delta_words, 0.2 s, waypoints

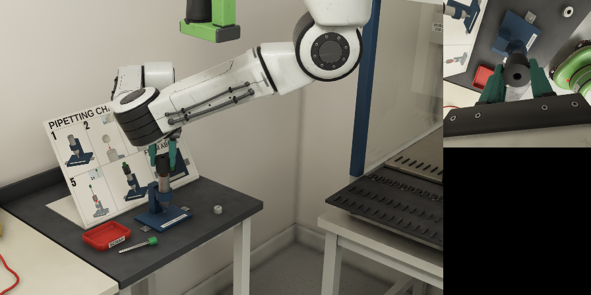R -152 665 1448, 0 100 0, 100 0 -6, 39. Base. Camera 840, 0 40 92, 100 0 0

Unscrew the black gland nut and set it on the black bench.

R right 4 up 28 away 4 cw 1 close 10 B500500500
